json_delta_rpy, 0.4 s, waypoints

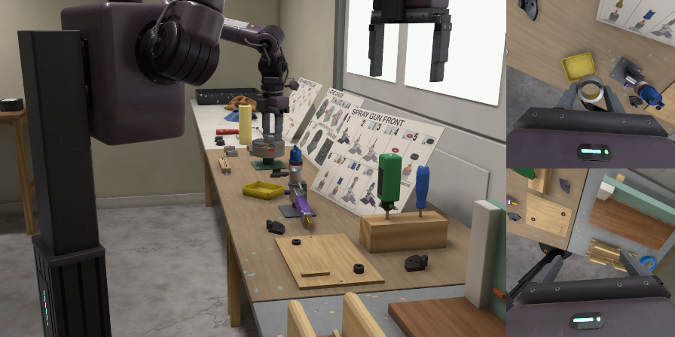R 304 -530 442, 0 0 -100, 0 -100 0, 110. L 551 161 199, 0 0 -100, -2 -100 0, 51. Base. Camera -362 -1087 505, 54 80 -26, 83 -56 -1

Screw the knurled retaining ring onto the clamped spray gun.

{"right": {"position": {"x": -0.3, "y": -0.3, "z": -0.3}, "rotation": {"roll": 0.1, "pitch": 0.0, "yaw": 0.0}}, "left": {"position": {"x": -16.5, "y": -96.0, "z": 32.8}, "rotation": {"roll": -0.2, "pitch": 0.2, "yaw": 0.0}, "grip": 0.39}, "base": {"forward": 0.0, "left": 0.2, "turn_left": 0.0}}
